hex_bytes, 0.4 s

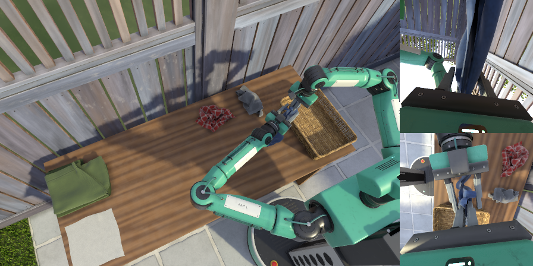R 432 1094 654, -12 99 -7, -68 -4 73, 5. L 435 1130 659, 74 1 67, -67 1 74, 50. Base. Camera 2326, 1 90 43, 100 -1 0

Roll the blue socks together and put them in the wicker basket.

800800800800800800F4C8008008008008008008B1800800800
